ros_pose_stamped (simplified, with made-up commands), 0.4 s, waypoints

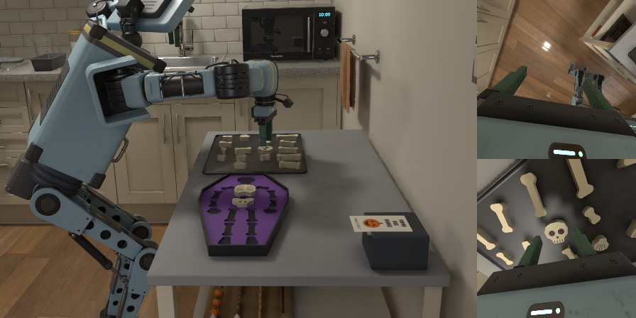R 534 -205 50, 0 0 -100, -61 -79 0, 59. L 376 441 322, 0 0 -100, 0 -100 0, 110. Base. Camera -89 -1840 555, 29 91 -31, 95 -31 -3
right_pose: {position: {x: 0.5339, y: -0.2055, z: 0.0496}, orientation: {x: -0.947, y: 0.321, z: -0.001, w: 0.001}}
right_gripper: {position: 0.0595}
left_pose: {position: {x: 0.3762, y: 0.4406, z: 0.3216}, orientation: {x: -1.000, y: -0.001, z: 0.000, w: 0.000}}
left_gripper: {position: 0.1100}
base: {forward: 0.0000, left: 0.0000, turn_left: 0.000}

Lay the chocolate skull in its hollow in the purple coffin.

right_pose: {position: {x: 0.5349, y: -0.2064, z: 0.0244}, orientation: {x: -0.946, y: 0.325, z: 0.001, w: 0.000}}
left_pose: {position: {x: 0.3765, y: 0.4406, z: 0.3214}, orientation: {x: -1.000, y: -0.001, z: 0.000, w: 0.000}}
base: {forward: 0.0000, left: -0.0002, turn_left: 0.000}
